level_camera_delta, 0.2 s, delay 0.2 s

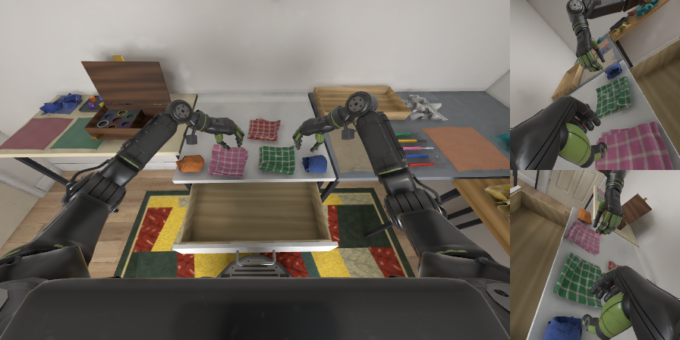R 192 480 438, 0 100 0, -94 0 35, 36, tips 15 21 124, 21 72 126, 4 72 125, -13 73 121, -28 74 109. L -85 488 457, 21 98 7, -94 22 -26, 29, tips 15 -25 124, 21 -69 125, 4 -69 125, -13 -68 122, -27 -71 110. Base. Head 0 55. Camera 1362, 0 82 57, 100 0 0

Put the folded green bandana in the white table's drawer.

R490504522498491500502t500499501i500501500m500501500r500501500l500501500 L535502481503506505509t500505500i500495500m500496500r500495500l500495500 E499500
